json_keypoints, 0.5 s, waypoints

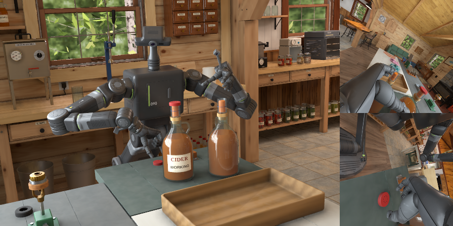R 357 -161 832, 43 20 -88, -42 91 0, 39, tips 15 9 124, 15 84 126, 7 43 74, -10 40 66, -22 39 59. L 472 77 1131, 26 -92 -30, -97 -23 -12, 96, tips 15 12 123, 21 -106 124, 4 -106 125, -13 -107 122, -28 -104 102. Base. Camera 1828 -832 1375, -87 44 -22, 46 88 -6
{"right": {"points": [304.9, -185.3, 937.3, 369.7, -187.8, 832.0, 344.5, -134.0, 832.0], "thumb": [14.8, 9.4, 124.4], "index": [15.1, 84.3, 125.6], "middle": [6.7, 43.5, 73.7], "ring": [-9.8, 40.1, 66.0], "little": [-21.5, 39.2, 59.4]}, "left": {"points": [441.1, 187.5, 1165.9, 415.8, 63.8, 1123.4, 527.8, 90.3, 1137.7], "thumb": [15.0, 12.0, 123.1], "index": [21.1, -105.6, 124.2], "middle": [4.0, -106.2, 125.3], "ring": [-12.6, -106.9, 121.5], "little": [-28.2, -104.4, 102.2]}, "base": [0.0, 0.0, 0.000]}

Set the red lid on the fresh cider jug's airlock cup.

{"right": {"points": [305.4, -184.9, 896.6, 370.1, -186.9, 791.2, 344.5, -133.1, 791.3], "thumb": [14.8, 10.4, 124.4], "index": [15.1, 83.3, 125.6], "middle": [6.7, 43.5, 73.8], "little": [-21.3, 39.3, 59.5]}, "left": {"points": [441.2, 187.6, 1165.8, 415.8, 63.8, 1123.4, 527.8, 90.3, 1137.6]}}
